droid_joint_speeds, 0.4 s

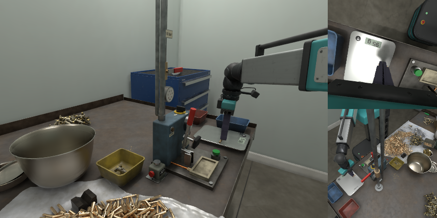R joints -42 82 197 2 -81 -57, 576 480 42, -1 3 -100, -99 -14 1, 2. Torso joints 655. Camera -134 332 380, 80 51 -31, 54 -84 2

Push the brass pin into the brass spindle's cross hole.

[0.00, 0.00, 0.000, 0.00, 0.00, 0.00, 1.00, 0.000]
